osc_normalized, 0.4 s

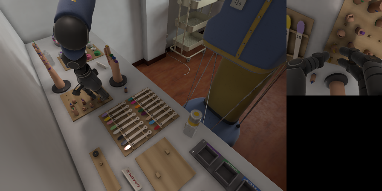R 806 -201 833, -11 -18 -98, 44 -89 11, 20, tips 0 -22 176, 15 21 178, -15 20 178. Base. Camera 853 332 1365, -32 -58 -75, -85 53 -5

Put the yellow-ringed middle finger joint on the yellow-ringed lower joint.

[0.005, 0.002, -0.081, 0.000, 0.000, 0.000, 0.74, 0.000, 0.000, 0.000, 0.000, 0.000, 0.000, 0.000, 0.000, 0.000, 0.000, 0.000, 0.000]
